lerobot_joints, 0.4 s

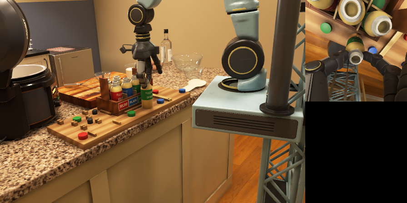R joints -5 5 -9 139 -3 36 82, 455 -34 149, 1 -4 -100, 12 -99 4, 26, tips 0 -27 175, 30 117 164, 0 22 176, -30 120 160. Torso joints 551. Camera -44 982 470, 40 -85 -34, -91 -41 -5
{"j1.pos": -5.5, "j2.pos": 4.7, "j3.pos": -8.9, "j4.pos": 138.8, "j5.pos": -3.0, "j6.pos": 36.0, "j7.pos": 82.0, "grip.pos": 17, "thumb_x.pos": 0.0, "thumb_y.pos": -27.0, "thumb_z.pos": 174.6, "index_x.pos": 30.3, "index_y.pos": 116.6, "index_z.pos": 163.9, "middle_x.pos": 0.0, "middle_y.pos": 22.3, "middle_z.pos": 176.4, "ring_x.pos": -30.3, "ring_y.pos": 120.0, "ring_z.pos": 160.0, "t1.pos": 550.6}

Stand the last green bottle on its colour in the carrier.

{"j1.pos": -5.5, "j2.pos": 3.8, "j3.pos": -8.9, "j4.pos": 138.5, "j5.pos": -3.1, "j6.pos": 37.2, "j7.pos": 82.1, "grip.pos": 7, "thumb_x.pos": 0.0, "thumb_y.pos": 1.9, "thumb_z.pos": 162.4, "index_x.pos": 30.3, "index_y.pos": 109.5, "index_z.pos": 169.4, "middle_x.pos": 0.0, "middle_y.pos": -18.6, "middle_z.pos": 155.3, "ring_x.pos": -30.3, "ring_y.pos": 107.5, "ring_z.pos": 168.5, "t1.pos": 550.8}
